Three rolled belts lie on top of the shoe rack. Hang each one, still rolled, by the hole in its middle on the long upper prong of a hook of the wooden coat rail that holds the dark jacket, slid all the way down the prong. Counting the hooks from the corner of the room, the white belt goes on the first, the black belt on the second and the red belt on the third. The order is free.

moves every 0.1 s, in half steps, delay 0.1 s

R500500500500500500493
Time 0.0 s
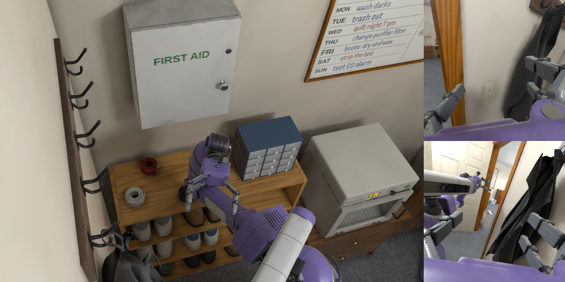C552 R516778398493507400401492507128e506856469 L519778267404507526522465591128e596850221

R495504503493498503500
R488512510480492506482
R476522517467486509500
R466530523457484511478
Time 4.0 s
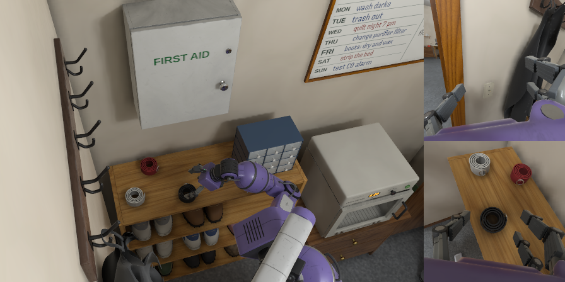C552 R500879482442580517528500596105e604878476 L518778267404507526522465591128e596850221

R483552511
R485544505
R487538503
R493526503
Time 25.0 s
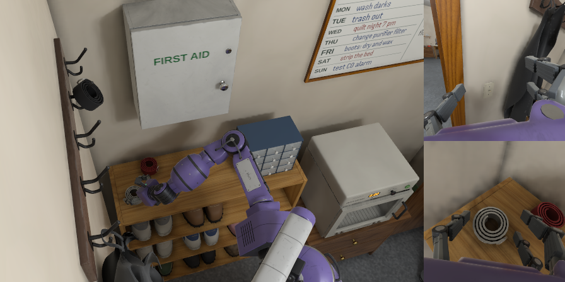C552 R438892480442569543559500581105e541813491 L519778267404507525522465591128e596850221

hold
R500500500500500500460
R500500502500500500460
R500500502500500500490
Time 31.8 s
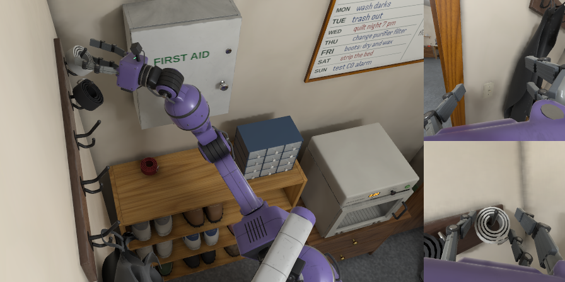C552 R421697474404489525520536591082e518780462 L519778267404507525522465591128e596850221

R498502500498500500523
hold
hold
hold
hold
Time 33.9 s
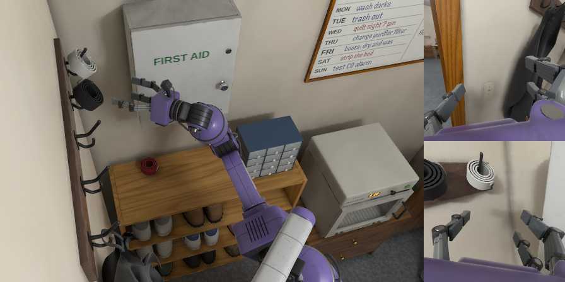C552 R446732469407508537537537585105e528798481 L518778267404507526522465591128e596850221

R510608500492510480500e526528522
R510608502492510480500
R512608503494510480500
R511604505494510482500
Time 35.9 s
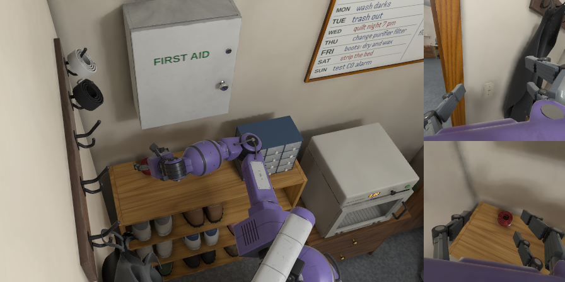C552 R454847490453566558583512554105e554823496 L519778267404507526522465591128e596850221

R500590553495508485500e506498501
R500588557495508485500e500496500
R497580559495508487500e492496498
R496572556494508489500
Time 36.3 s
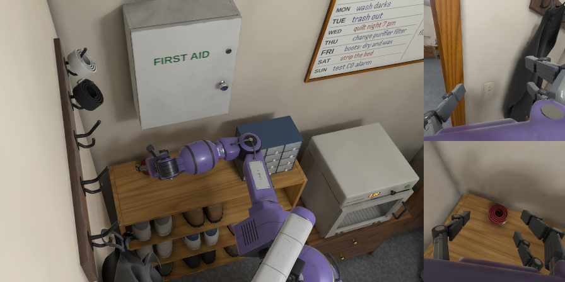C552 R454867502465574558588504548105e555824496 L519778267404507525522465591128e596850221

R496552544498506491500
R498534528499502496500
R497514512498500498500
R499504504
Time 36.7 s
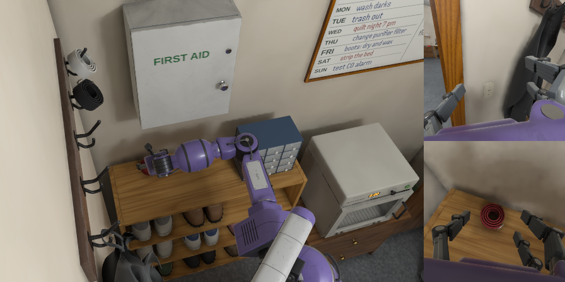C552 R454877511472577558590500544105e553823495 L518778267404507526522465591128e596850221

hold
hold
R495510511500506500500
R491524523500512500500
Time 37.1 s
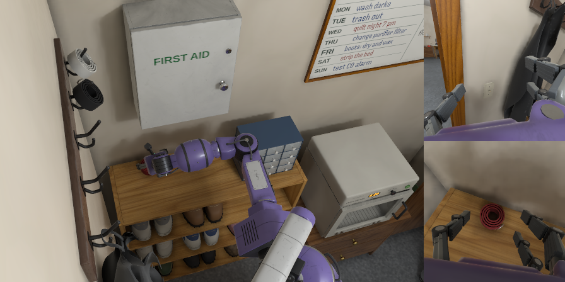C552 R453877511472577558590500544105e553823495 L519778267404507525522465591128e596850221

R486536528500514500500
R488540528500512500500
R491538523
R496536518500502502500
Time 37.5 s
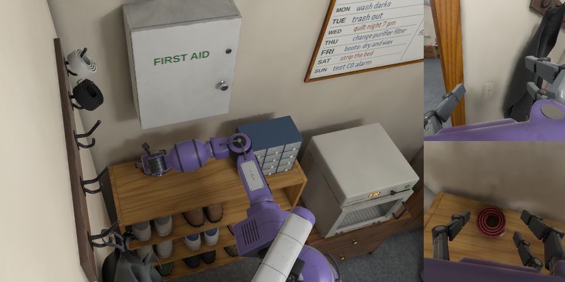C552 R451885517478577560594499535105e547822494 L518778267404507525522465591128e596850221

R495532511
R496526509500500500500e491490496
R499514506e495490497
hold
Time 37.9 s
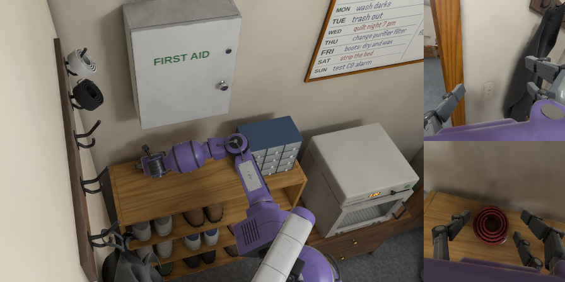C552 R450892520478577560594500534105e544821493 L518778267404507525522465591128e596850221

hold
hold
R498500500500500500460
R498500500500500500460
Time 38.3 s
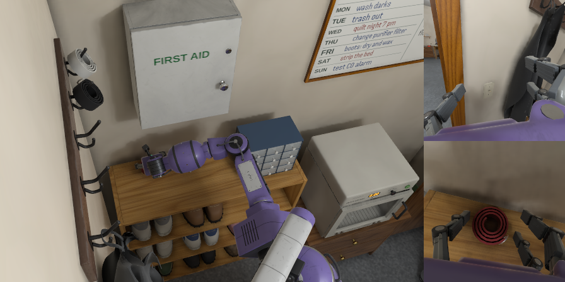C552 R450892520478577560594500534105e544821493 L519778267404507526522465591128e596850221

R500500500500500500460
R500500500500500500460
R500500500500500500460
R500502500500500500490
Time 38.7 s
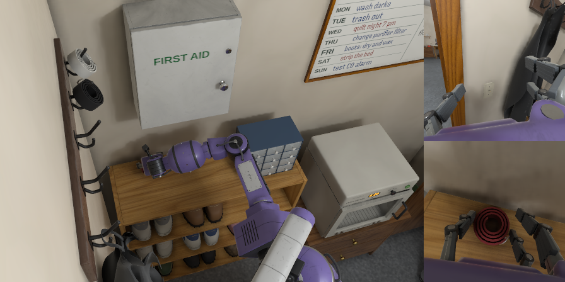C552 R450892520478577560594500534085e544821493 L519778267404507525522465591128e596850221

R500502500500500500490
R500502500500500500490
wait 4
R500478500
R499450496
R498424481502496502500
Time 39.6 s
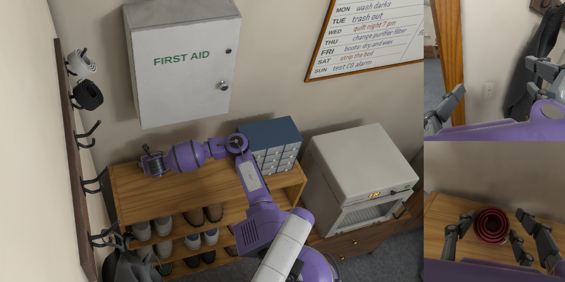C552 R450889520478577560594500535085e545821493 L518778267404507526522465591128e596850221

R498412465503492505500
R493412447504488509500
R490416434506486511500
R489420428508484510500
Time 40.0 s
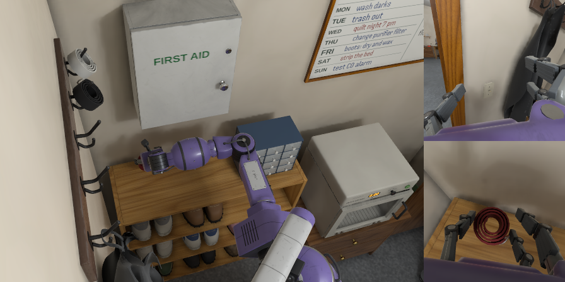C552 R449870511470574560591504541085e549822494 L519778267404507525522465591128e596850221

R490420426506484510500e500490500
R490420426506484511500e498490500
R492420425506482511500e496494499
R492420426506482511500e492496498
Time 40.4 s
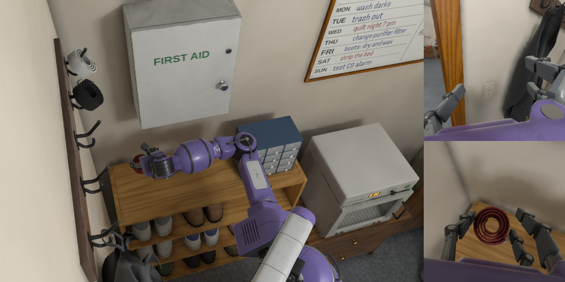C552 R447853494456568558584509553085e550821495 L518778267404507525522465591128e596850221

R492418426506482511500e483490494
R492418426506482511500e481488494
R493416429506482511500e479488493
R493416431506482511500e474484490
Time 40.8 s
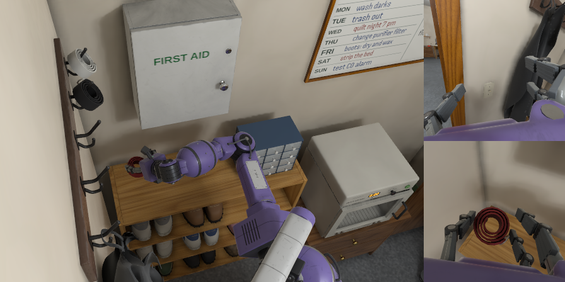C552 R446835478443561554575513564085e547820494 L518778267404507525522465591128e596850221

R493416431505482513500e474484490
R495416431505482513500e472480488
R497414432508482512500e472476488
R496414434508482512500
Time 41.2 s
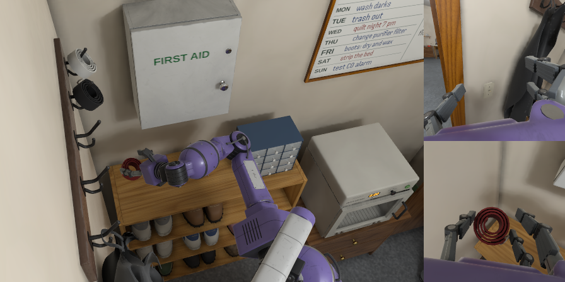C552 R445816463430553548564517575085e542816492 L518778267404507525522465591128e596850221

R496414436505482513500
R498412436505480513500
R499410438507480514500
R501408441508482512500
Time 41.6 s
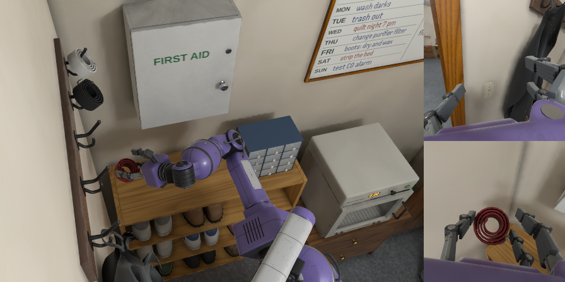C552 R444797449419544539551518584085e535810488 L518778267404507525522465591128e596850221

R501408441506482511500
R502406443505480513500
R504406446507480516500
R507404450507480516500
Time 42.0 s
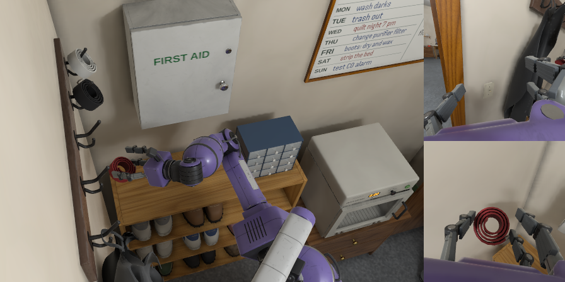C552 R445777436411535529537518591085e529803483 L518778267404507525521465591128e596850221

R508402453507480514500
R510400455505480513500
R511400459505480513500
R514398466507480516500
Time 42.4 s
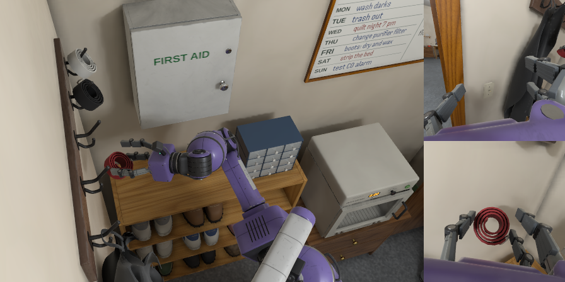C552 R447755426405525516521517596085e525795478 L518778267404507525522465591128e596850221

R517396471507480516500
R521396480507480516500e492474480
R523396487507480514500e492476480
R523396489507480514500
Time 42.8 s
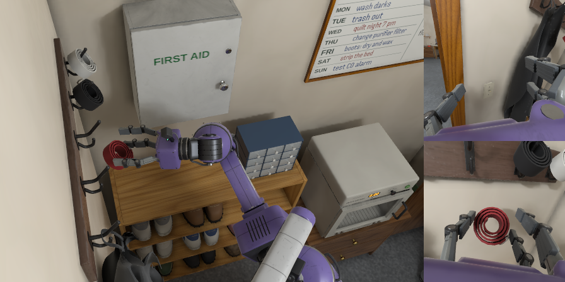C552 R451732420401514502504513599085e524788473 L519778267404507525522465591128e596850221

R526392492505480515500
R526394492505482515500
R526394492505482515500
R526394492507480516500
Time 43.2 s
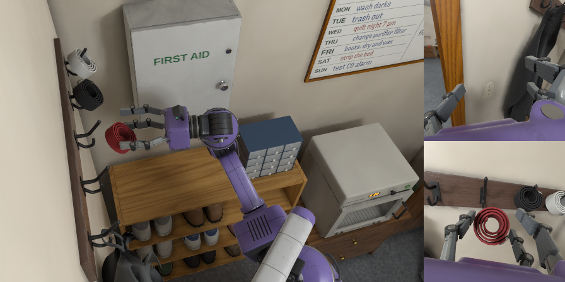C552 R456709418401505488488508599085e523781467 L518778267404507525522465591128e596850221

R523396491507480516500e500460461
R507404487505484513500e496458452
R485418482504486511500
R471448481502492511500
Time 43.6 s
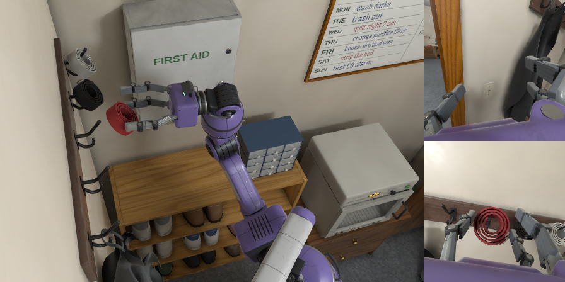C552 R459687416404497473473501596085e524771458 L519778267404507525522466591128e596850221

R466480486
R477498495
hold
R502500502
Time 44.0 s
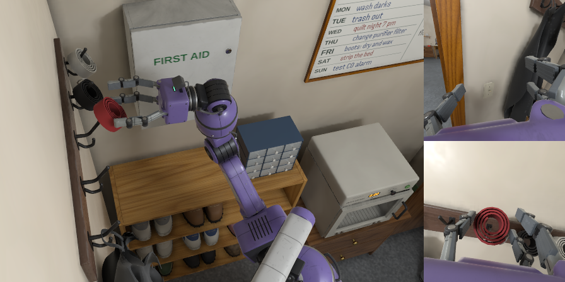C552 R453683414404494471471500596085e523767453 L518778267404507525522465591128e596850221

hold
R498502498
R487510495
R473520494
